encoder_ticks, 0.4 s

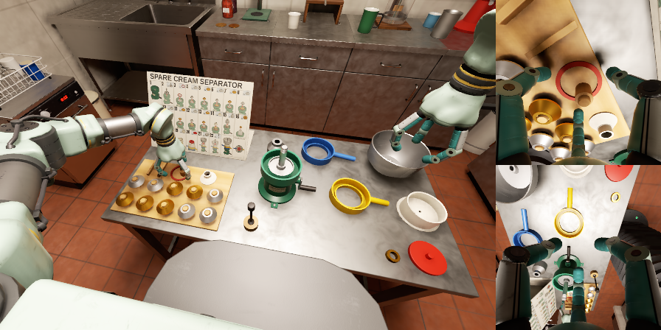R joints 109 50 -99 97 -116 115 35, 504 -299 1070, 0 0 -100, -89 45 0, 53, tips 0 -35 147, 30 17 146, -30 18 147. L joints 74 49 -95 78 -121 83 7, 534 363 794, 0 -1 -100, 100 0 0, 86, tips 0 52 147, 44 -25 147, -44 -25 147. Torso joints 381. Base. Head 11 50. Camera 102 15 1411, 63 12 -77, 19 -98 0
3286,2620,919,3150,732,3352,2444,53,0,-35,147,30,17,146,-30,18,147,2885,2608,965,2941,669,2995,2127,86,0,52,147,44,-25,147,-44,-25,147,381,0,0,2048,2170,2617

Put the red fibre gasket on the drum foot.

3286,2620,919,3149,732,3352,2444,53,0,-34,147,30,17,146,-31,17,146,2872,2598,964,2924,666,2983,2129,87,0,51,147,45,-25,147,-45,-25,147,381,0,0,2048,2170,2618
